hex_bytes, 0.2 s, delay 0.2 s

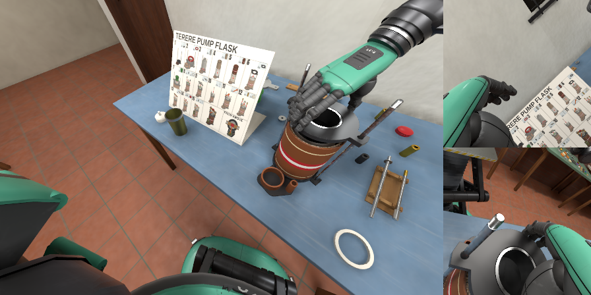R 210 247 244, -3 100 0, -94 -3 -33, 96, tips 15 -22 117, 21 118 117, 4 118 118, -12 114 118, -28 108 99. L -246 -22 348, 29 93 22, -75 36 -55, 96, tips 15 12 123, 21 -106 124, 4 -106 125, -13 -107 122, -28 -104 102. Base. Head 19 41. Camera 449, -6 81 58, 100 8 0

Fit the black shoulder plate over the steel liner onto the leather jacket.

8017FF859800800800000800800800800800800800800800800800800800800800800800800800800800000800800800800800800800800800800800800800800800800800800800800
